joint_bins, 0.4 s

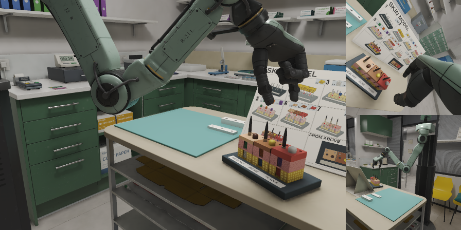R joints 61 19 119 11 -98 -43, 379 -471 232, -12 -32 -94, 94 -34 0, 39, tips 19 16 148, 20 96 150, 8 53 89, -13 48 80. Torso joints 746. Base. Camera -218 -681 347, 71 65 -27, 67 -74 1

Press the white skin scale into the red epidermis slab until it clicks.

done
